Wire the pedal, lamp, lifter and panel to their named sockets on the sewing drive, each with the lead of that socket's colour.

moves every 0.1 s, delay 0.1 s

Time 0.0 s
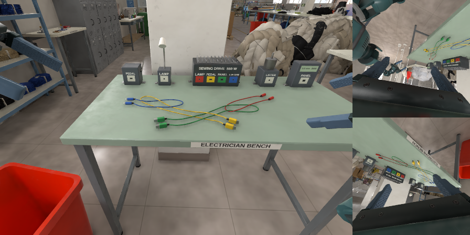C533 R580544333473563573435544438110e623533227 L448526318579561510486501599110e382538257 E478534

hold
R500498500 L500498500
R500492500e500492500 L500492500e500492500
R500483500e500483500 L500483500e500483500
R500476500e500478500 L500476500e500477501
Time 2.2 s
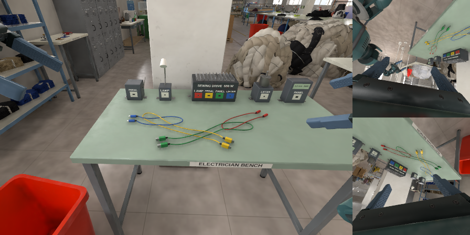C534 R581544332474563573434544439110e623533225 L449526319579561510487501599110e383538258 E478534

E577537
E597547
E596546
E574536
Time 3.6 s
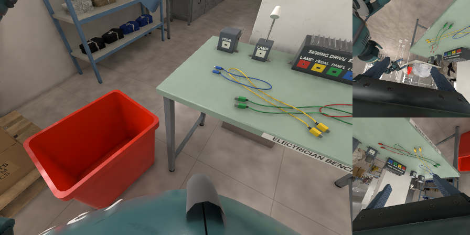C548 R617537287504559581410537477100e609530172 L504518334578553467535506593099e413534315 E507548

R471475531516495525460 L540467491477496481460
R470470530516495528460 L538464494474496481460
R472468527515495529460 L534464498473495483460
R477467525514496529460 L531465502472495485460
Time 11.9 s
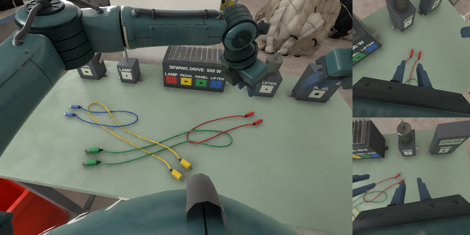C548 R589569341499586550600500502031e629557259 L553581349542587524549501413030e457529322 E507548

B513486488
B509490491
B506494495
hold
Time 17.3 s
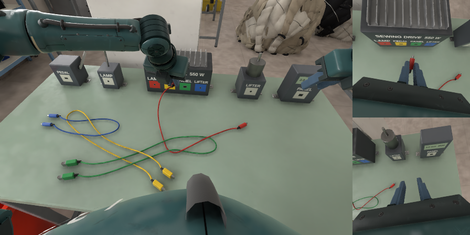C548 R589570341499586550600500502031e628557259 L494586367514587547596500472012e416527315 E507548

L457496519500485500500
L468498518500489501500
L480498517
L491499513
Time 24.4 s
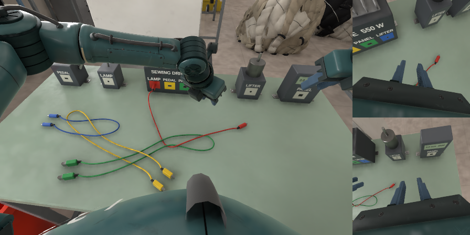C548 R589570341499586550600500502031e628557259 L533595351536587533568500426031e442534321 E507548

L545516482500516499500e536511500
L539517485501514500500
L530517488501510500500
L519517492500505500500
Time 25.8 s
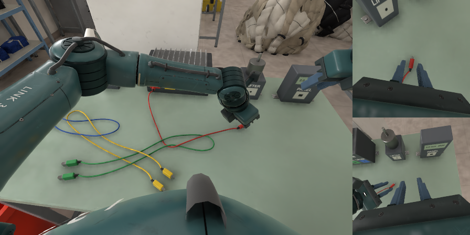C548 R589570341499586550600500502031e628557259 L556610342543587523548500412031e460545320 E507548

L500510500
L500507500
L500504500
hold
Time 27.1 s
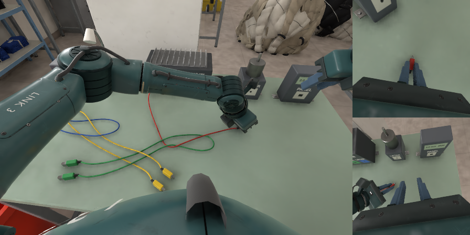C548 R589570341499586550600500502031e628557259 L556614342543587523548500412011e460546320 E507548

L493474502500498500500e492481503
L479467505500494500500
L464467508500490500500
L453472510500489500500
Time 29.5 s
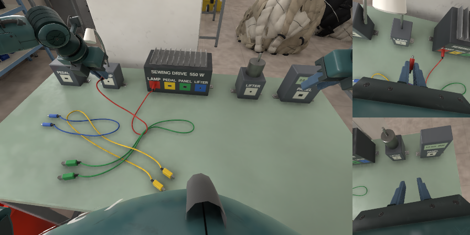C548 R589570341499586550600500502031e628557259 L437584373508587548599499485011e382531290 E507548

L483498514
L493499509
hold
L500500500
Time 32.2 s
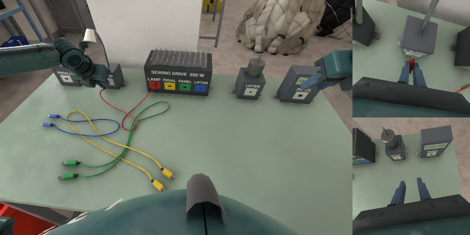C548 R589570341499586550600500502031e628557259 L432606387506587548599500488011e390538299 E507548

L501500507
L501500508
L501500510
L501500511
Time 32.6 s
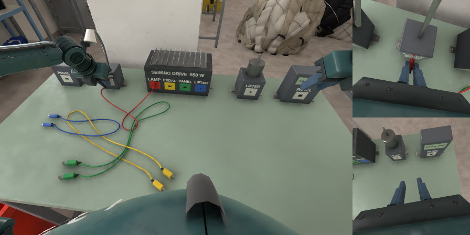C548 R589570341499586551600500502031e628557259 L432606389506588547599500488011e392538301 E507548

L501500511
L501499513
hold
L501499513
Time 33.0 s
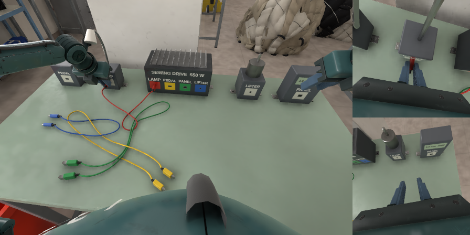C547 R589570341499586551600500502031e628557260 L432606390506589545599500488011e393539303 E507548

hold
hold
L501499508
L501499504
L500499501
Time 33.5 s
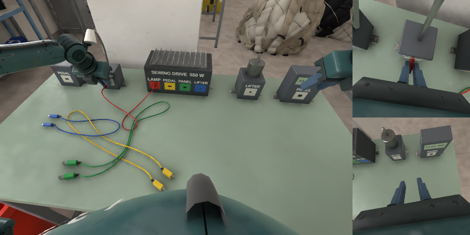C548 R589570341499586550600500502031e628557259 L432606389506588547599500488011e392539301 E507548

L500499499
hold
L501499499
hold
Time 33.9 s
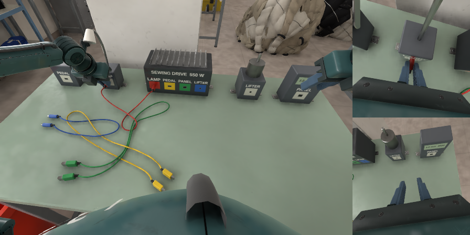C548 R589570341499586550600500502031e628557259 L432606389506587549599500488011e391539300 E507548

hold
L500499498500501500519
hold
L500499498500500500500
hold
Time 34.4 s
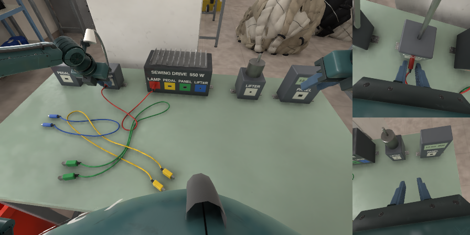C548 R589570341499586550600500502031e628557259 L432606389506587549599500487030e391539300 E507548

hold
hold
L499493498
L498482494
L493473486500494500500
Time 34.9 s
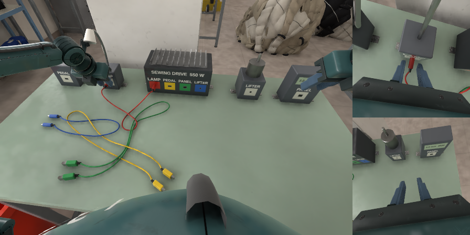C548 R589570341499586550600500502031e628557259 L432604388506587549599500488030e389537298 E507548

L487473476500484500500e485485482
L481478472500476500500
L479485473500472499500
L477492474500471499500
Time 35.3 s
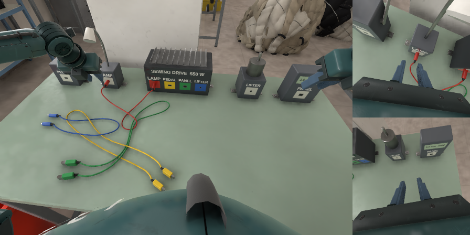C548 R589569341499586550600500502031e628557259 L426592379494587549599500512030e384532292 E507548

L476497474500471500500
L475500475499471500500
L475502475499471500500
L474504475500471500500
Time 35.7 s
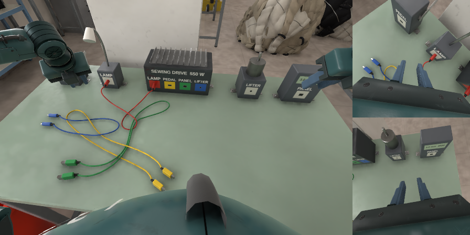C548 R589569341499586550600500502031e628557259 L416591368474587542585500552030e381533287 E507548

L474506475500471500500e496500494
L475508476500471500500e498500497
L475510476500471500500e498502497
L475512477499471500500
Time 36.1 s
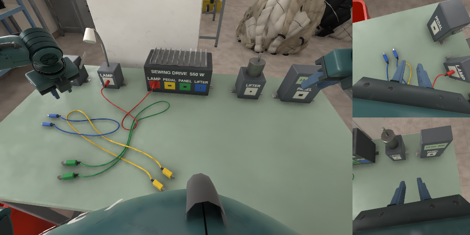C548 R589570341499586550600500502031e628557259 L405594357459587529556499583030e379534285 E507548

L476514477499471500500
L478516479500473500500
L480518482500476501500
L485519486500483500500
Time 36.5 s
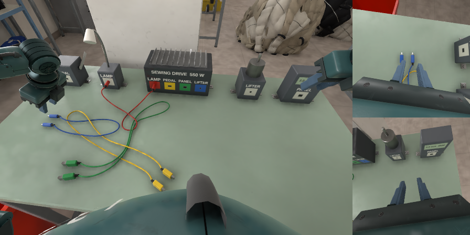C548 R589570341499586550600500502031e628557259 L395600348451586510519499598030e378537284 E507548

R500500500 L491518492500492500500
L495513496
L498507498
L500502500500500500500
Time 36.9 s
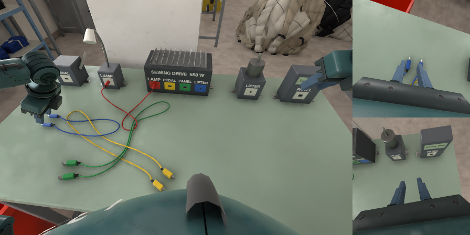C548 R589570341499586550600500502031e628557259 L392607345449586504508500600030e378538283 E507548

hold
hold
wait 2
L501499501
hold
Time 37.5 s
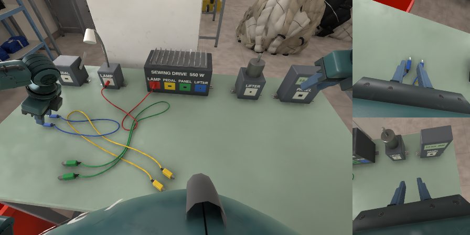C548 R589570341499586550600500502031e628557259 L392607345449586504508500600030e378538283 E507548

hold
hold
L500507498
L500514496499499500500
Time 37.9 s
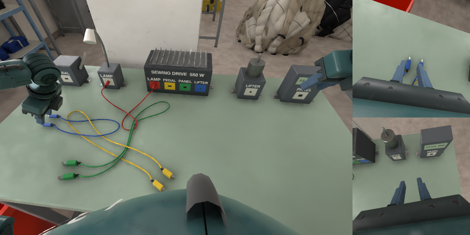C548 R589570341499586550600500502031e628557259 L392607345449586504508500600030e378539283 E507548

L499516496
L499513498
L500510500
L500507500
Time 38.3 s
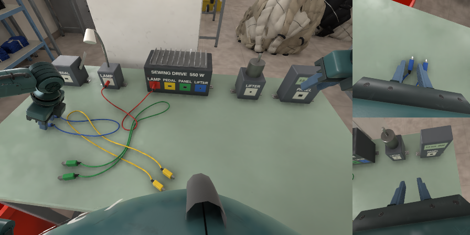C548 R589570341499586550600500502031e628557259 L392613344449586503507500600030e379540284 E507548

L500503500e500498501
Le500496501
hold
hold
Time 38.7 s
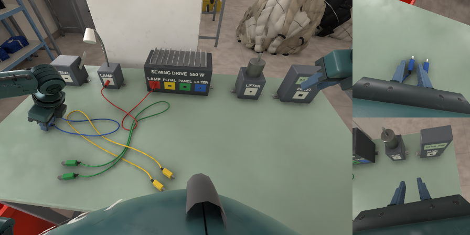C548 R589570341499586550600500502031e628557259 L392614344449586503507500600030e379539285 E507548

L500500500500500500470
hold
hold
hold
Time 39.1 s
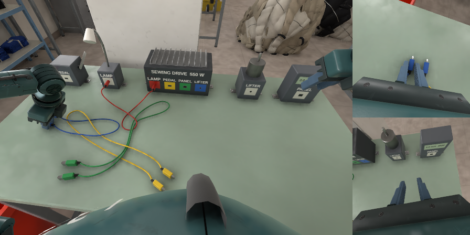C548 R589570341499586550600500502031e628557259 L392614344449586503507500600012e379539285 E507548

hold
hold
L501498500
L502487500500501500500
L506475501500503500500
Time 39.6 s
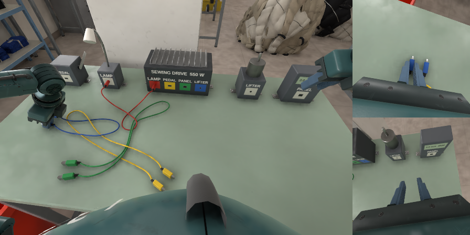C548 R589570341499586550600500502031e628557259 L392612344449586503507500600011e379539284 E507548

L519468503500509500500
L533468505500515500500
L543473507500518500500
L547480507500518500500
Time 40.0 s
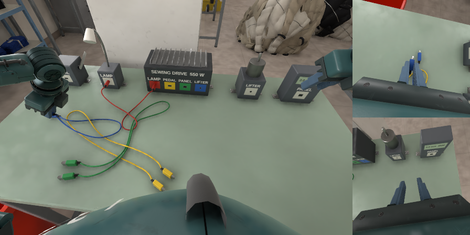C548 R589570341499586550600500502031e628557259 L404599346451586513526500597011e379536286 E507548

L550485508500519500500e514490520
L551487508500519500500e517489522
L551489508500519500500e520490523
L552491508500518500500
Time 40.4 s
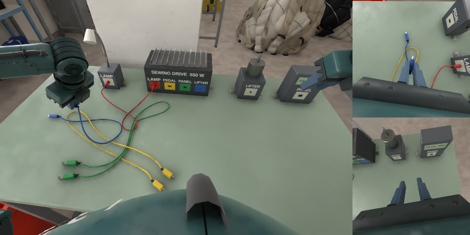C548 R589570341499586550600500502031e628557259 L425593349456586526551500586011e387532295 E507548

L552491508500519500500
L552493508500519500500
L552494508500519500500
L553494508500518500500e530494522
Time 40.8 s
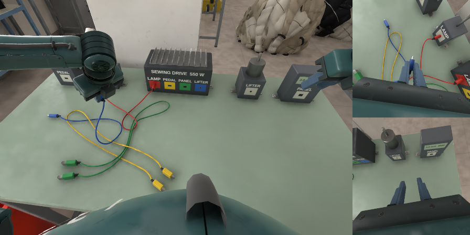C548 R589570341499586550600500502031e628557259 L447590353465586536572501569011e398530305 E507548

L553494508500519499500e529493519
L553494509500519499500e531495518
L552495509500519500500e532497517
L553496509500519500500e532496515
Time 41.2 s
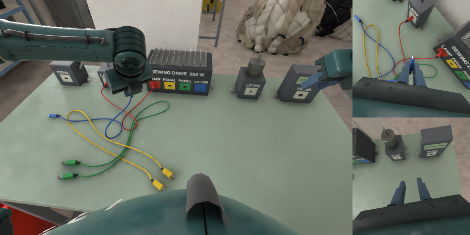C548 R589570341499586550600500502031e628557259 L470588356476586544588501547011e411528313 E507548

L553496509501519499500
L553495509501518499500
L553496509500519500500
L553497510500519500500e534499509
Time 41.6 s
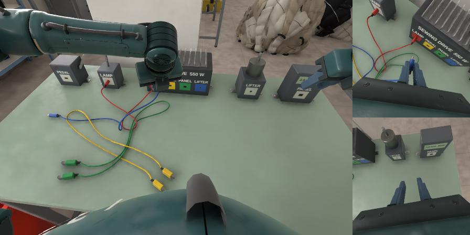C548 R589570341499586550600500502031e628557259 L492586360489586549598500521011e425527318 E507548

L553497510500519500500e534499507
L552497511501518500500e535502506
L547498512501516500500e532503504
L540498513500513499500e527502502
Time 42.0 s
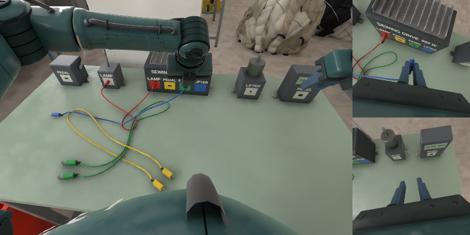C548 R589570341499586550600500502031e628557259 L514585365502586551600501495011e440528321 E507548

L528498512500508499500
L518499511
L509500507
hold
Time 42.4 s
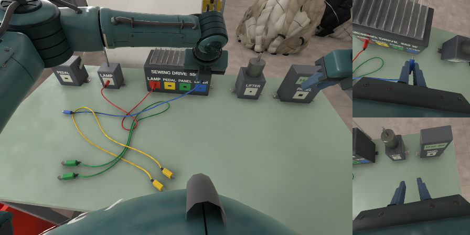C548 R589570341499586550600500502031e628557259 L523585369506586550599500488011e447529321 E507548

hold
hold
hold
hold
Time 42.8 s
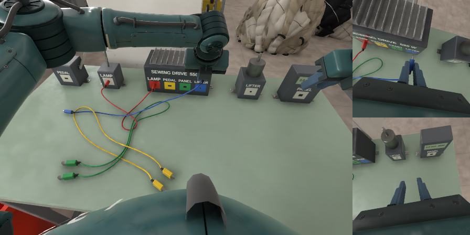C548 R589570341499586550600500502031e628557259 L523585369506586550599500488011e447529321 E507548

L499500500
hold
hold
hold
L500509501
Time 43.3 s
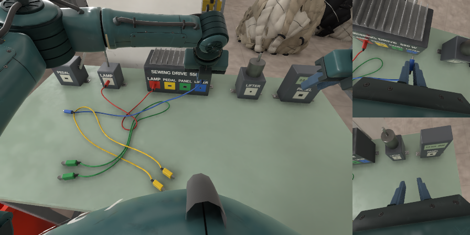C548 R589570341499586550600500502031e628557259 L523585369506586550599500488011e447529321 E507548

L501519502
L501527503
L501529504
L501530506
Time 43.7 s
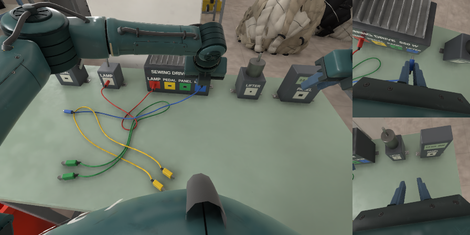C548 R589570341499586550600500502031e628557259 L523593370506586550599500488011e448535322 E507548

L501529507
L501523509500501500500e506511500
L501516509e507506500
L501509508
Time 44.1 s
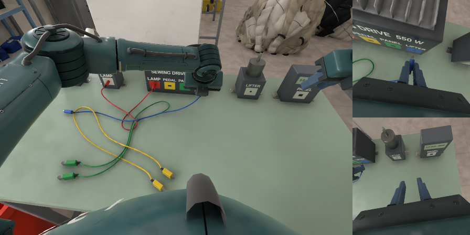C548 R589570341499586550600500502031e628557259 L523604373506586550599500487011e451539321 E507548

L501504506
hold
hold
hold
